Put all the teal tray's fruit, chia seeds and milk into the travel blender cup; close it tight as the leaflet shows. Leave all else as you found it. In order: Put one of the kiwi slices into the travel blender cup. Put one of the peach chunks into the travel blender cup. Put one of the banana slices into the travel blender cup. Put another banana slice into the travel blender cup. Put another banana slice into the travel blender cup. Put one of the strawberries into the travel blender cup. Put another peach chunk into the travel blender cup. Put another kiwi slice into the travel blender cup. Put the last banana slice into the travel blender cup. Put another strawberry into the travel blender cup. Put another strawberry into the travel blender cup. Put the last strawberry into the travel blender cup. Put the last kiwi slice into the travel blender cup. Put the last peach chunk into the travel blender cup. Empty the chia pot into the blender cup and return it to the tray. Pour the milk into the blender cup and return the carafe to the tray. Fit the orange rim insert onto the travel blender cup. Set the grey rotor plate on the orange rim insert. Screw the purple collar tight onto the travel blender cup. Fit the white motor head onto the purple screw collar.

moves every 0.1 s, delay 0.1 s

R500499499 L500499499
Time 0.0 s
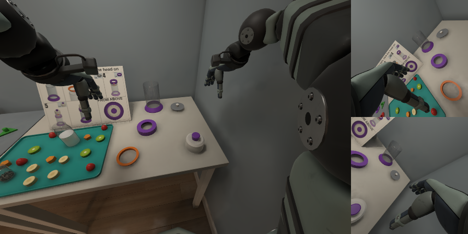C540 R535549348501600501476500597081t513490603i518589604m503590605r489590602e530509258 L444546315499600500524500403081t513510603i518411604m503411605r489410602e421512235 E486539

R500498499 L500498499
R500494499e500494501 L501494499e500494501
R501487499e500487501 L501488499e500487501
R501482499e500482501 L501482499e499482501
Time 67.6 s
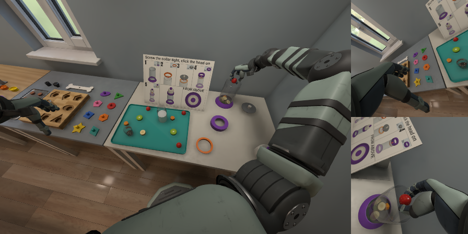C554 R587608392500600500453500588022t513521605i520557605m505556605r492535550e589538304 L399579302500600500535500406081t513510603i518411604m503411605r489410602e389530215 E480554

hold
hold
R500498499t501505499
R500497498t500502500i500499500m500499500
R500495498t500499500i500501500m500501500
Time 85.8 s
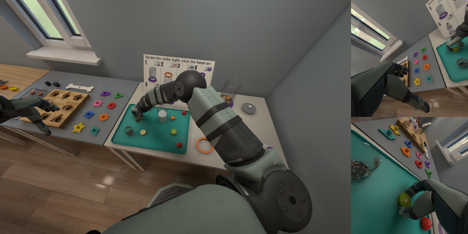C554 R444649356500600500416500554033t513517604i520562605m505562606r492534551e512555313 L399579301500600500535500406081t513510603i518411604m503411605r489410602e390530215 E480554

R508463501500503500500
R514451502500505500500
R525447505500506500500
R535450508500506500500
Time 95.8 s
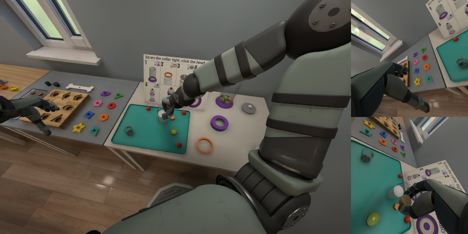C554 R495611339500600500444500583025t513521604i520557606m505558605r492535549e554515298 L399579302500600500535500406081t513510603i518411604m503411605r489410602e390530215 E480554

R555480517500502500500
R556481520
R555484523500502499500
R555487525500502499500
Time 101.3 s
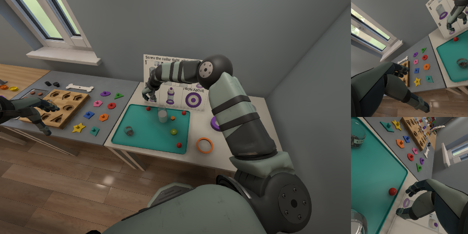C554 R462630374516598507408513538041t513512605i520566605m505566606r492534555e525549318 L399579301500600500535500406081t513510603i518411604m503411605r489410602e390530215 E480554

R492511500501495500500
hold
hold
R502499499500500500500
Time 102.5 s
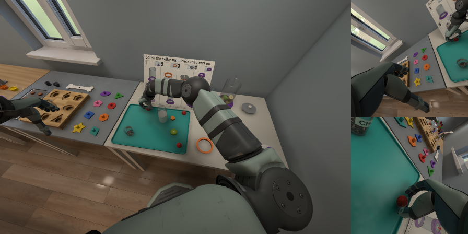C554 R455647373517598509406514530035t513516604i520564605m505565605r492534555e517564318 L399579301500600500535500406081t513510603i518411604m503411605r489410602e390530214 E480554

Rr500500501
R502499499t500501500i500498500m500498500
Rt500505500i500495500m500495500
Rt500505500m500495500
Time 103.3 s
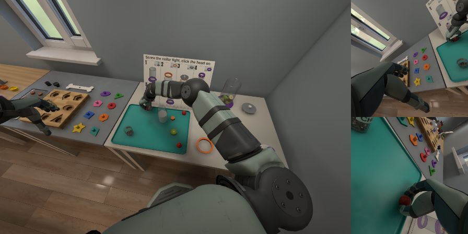C554 R455649373517598509406514530025t513520605i520557605m505558606r492534556e517565318 L399579301500600500535500406081t513510603i518411604m503411605r489410602e390530214 E480554

Rt500506498i500499499m500498498r500500498
hold
Rt500508499i500497500m500496499r500500497
Rt500506499
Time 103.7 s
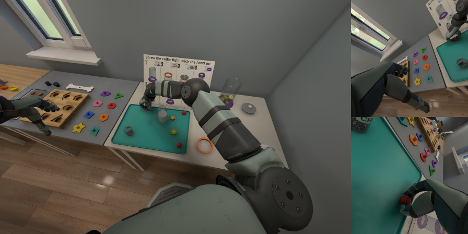C554 R456649373517598509406514530023t513522604i520557605m505558605r492534554e517565318 L399579301500600500535500406081t513510603i518411604m503411605r489410602e390530215 E480554

Ri500496499r500500498
Rr500500498
hold
hold
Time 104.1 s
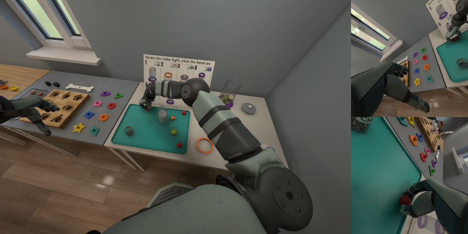C554 R455648373517598509406514530022t513522604i520555605m506557606r492534552e517565318 L399579301500600500535500406081t513510603i518411604m503411605r489410602e390530215 E480554

R502499499i499498500r500501499
R503499499
R503499500
hold
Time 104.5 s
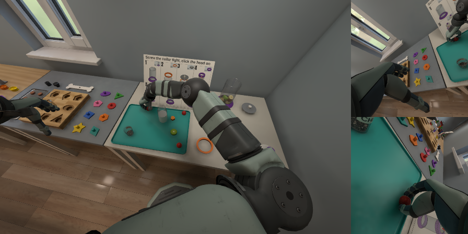C554 R456649373517598509406514530022t513522604i520556605m506557606r492535550e517565318 L399579301500600500535500406081t513510603i518411604m503411605r489410602e390530215 E480554

hold
hold
R503489499500502500500
R505477498500504501500
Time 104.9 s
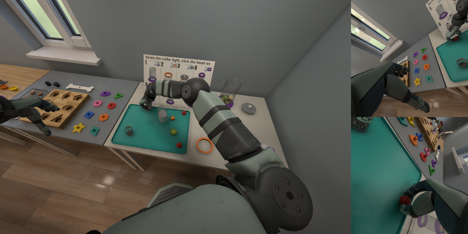C554 R456649373517598509406514530022t513522604i520556605m506557606r492535550e517565318 L399579301500600500535500406081t513510603i518411604m503411605r489410602e390530215 E480554

R514465497500507502500
R525458496500509502500e529463502
R536456496500509502500e539461500
R545459495499509503500
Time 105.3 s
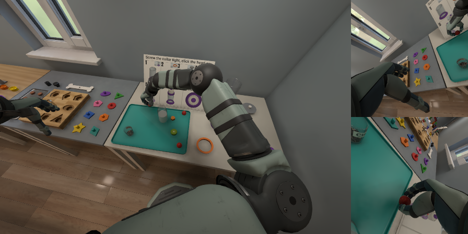C554 R462635373516598508409512540022t513522604i520556605m506557606r492535550e525551319 L399579301500600500535500406081t513510603i518411604m503411605r489410602e390530214 E480554

R550464494499508502500
R553467493500507502500
R554469493500507502500
R555472494499507501500
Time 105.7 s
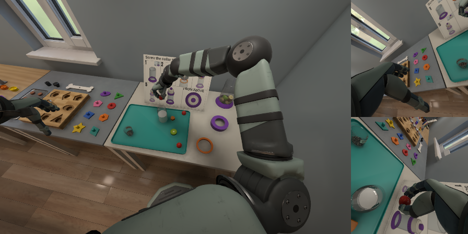C554 R483618370513599506414508551022t513522604i520556605m506557606r492535550e547535315 L399579301500600500535500406081t513510603i518411604m503411605r489410602e390530214 E480554

R557475496499508501500
R557477498499508502500
R558480501500508502500
R559482503500508502500e542501481
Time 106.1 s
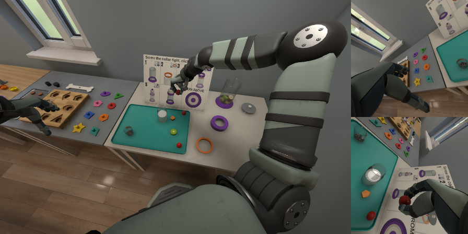C554 R507607369511599504421506561022t513522604i520556605m506557606r492535550e568527307 L399579302500600500535500406081t513510603i518411604m503411605r489410602e389530215 E480554

R560485506499509502500e539505482
R560488510499509502500e533507484
R559491514500509502500
R559495516500509501500
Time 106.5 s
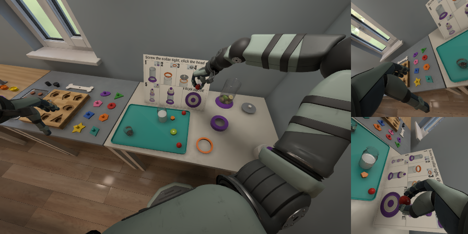C554 R533600372507600502429504570021t513522604i520556605m506556605r492535550e585529299 L399579302500600500535500406081t513510603i518411604m503411605r489410602e389530215 E480554

R558499519500508501500
R557502521500508502500
R556504522500507502500
R555506523500506501500
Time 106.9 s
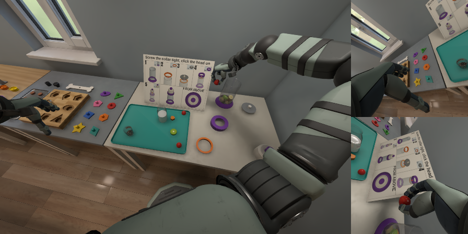C554 R559600380504600501439502579021t513522604i520556605m506556605r492535550e594534296 L399579302500600500535500406081t513510603i518411604m503411605r489410602e389530215 E480554

R552508521500507501500
R546510518500508501500
R532512512500508501500
R519512507501507502500
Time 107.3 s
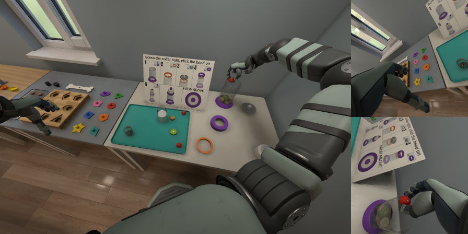C554 R582604390502600500447501585021t513522604i520556605m506556605r492535550e594540300 L399579302500600500535500406081t513510603i518411604m503411605r489410602e389530215 E480554

R507506502501504501500
R501501499
R499499499
Rt501506499i500497499r500500499
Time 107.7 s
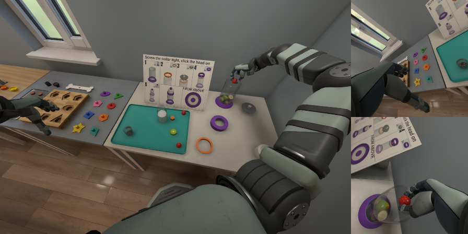C554 R587607392500600500453500588021t513522604i520556605m506556605r492535550e595543302 L399579302500600500535500406081t513510603i518411604m503411605r489410602e389530215 E480554

Rt501504499i500498499
R500497499t500501500i500499500m500499500r500500499
R499496498t500499500i500501500m500501500r500500501
R499496498r500500501
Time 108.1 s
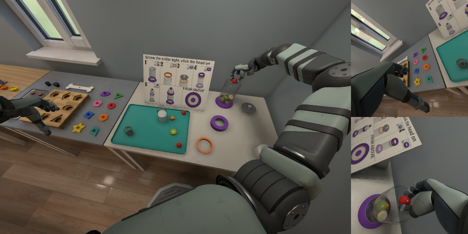C554 R587607392500600500453500588022t513522604i520556605m506556606r492535549e595543302 L399579302500600500535500406081t513510603i518411604m503411605r489410602e389530215 E480554

R500495498t500499500i500501500m500501500
R500494499t500499500i500502500m500501500
R498494498500499500500t500497500i500504500m500503500
R492491493500494500500t500494500i500507500m500507500r500500502
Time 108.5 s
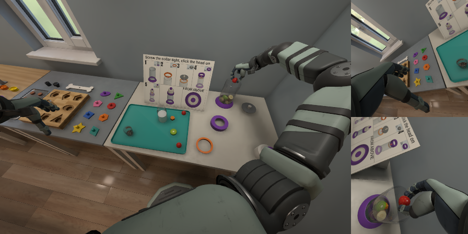C554 R587605392500600500453500588024t513521605i520557605m506558606r492535550e595543301 L399579302500600500535500406081t513510603i518411604m503411605r489410602e389530215 E480554

R483489487500489500500t500492500i500508500m500508500r500499503
R469493477500487500500r500499504e507493488
R457500468500488500500r500499503
R451505465500488500500r500500502
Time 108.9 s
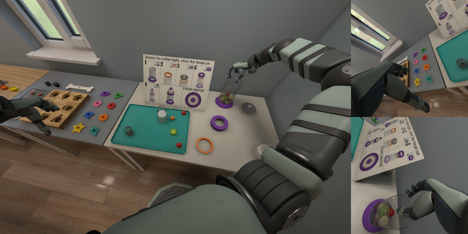C554 R580603387500600500442500581039t513514605i520565605m506565606r492534553e596540298 L399579302500600500535500406081t513510603i518411604m503411605r489410602e389530215 E480554

R449509465500487500500i500501500
R448514469500486500500r500500501
R447518473500485501500
R447521479499485501500
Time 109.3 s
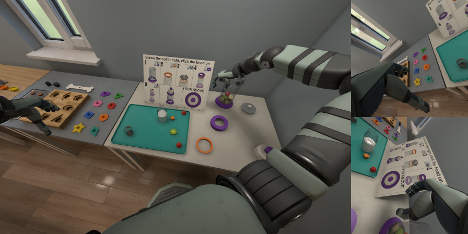C554 R557607373501600501427500568042t513512604i520566605m506566606r492534555e599538294 L399579302500600500535500406081t513510603i518411604m503411605r489410602e389530215 E480554

R446524484499485500500
R446527490500486500500
R447530494500487501500
R453532497500488501500e470515531
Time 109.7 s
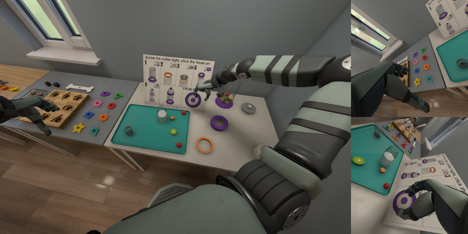C554 R533618366501600500413501550042t513512604i520567605m506566606r492534555e590538302 L399579302500600500535500406081t513510603i518411604m503411605r489410602e389530215 E480554

R459534498501487501500
R472530498501488501500
R485522499500490501500
R495512499500494500500
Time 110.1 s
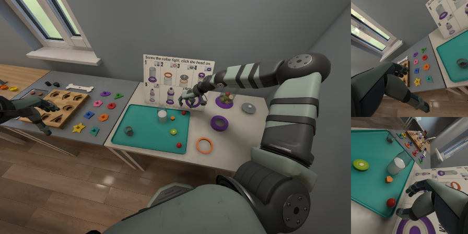C554 R516633365500600500405500532042t513512604i520567605m506566606r492534555e578545314 L399579301500600500535500406081t513510603i518411604m503411605r489410602e389530214 E480554

hold
R501499499
hold
hold
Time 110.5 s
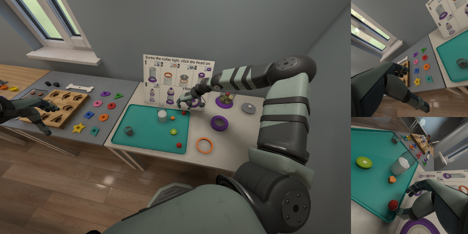C554 R514636365500600500404500527042t513512604i520567605m506566606r492534555e576546316 L399579301500600500535500406081t513510603i518411604m503411605r489410602e389530215 E480554

hold
hold
R500499500
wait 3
R500508499t500501500i500499500m500499499
